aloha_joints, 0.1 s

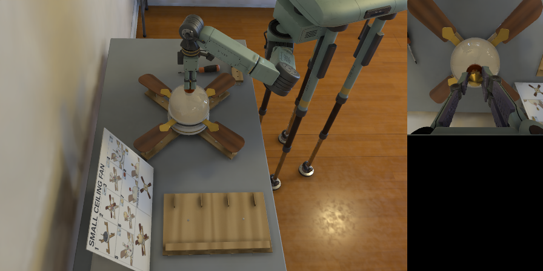R joints -63 109 66 97 67 110 156, 675 88 1030, 0 0 -100, 31 95 0, 26. Torso joints 588. Base. Camera 1063 1046 2042, -27 -55 -79, -92 38 5
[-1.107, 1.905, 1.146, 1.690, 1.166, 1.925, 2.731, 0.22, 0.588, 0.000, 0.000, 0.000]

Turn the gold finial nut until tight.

[-1.111, 1.912, 1.153, 1.690, 1.160, 1.918, 2.674, 0.35, 0.588, 0.000, 0.000, 0.000]
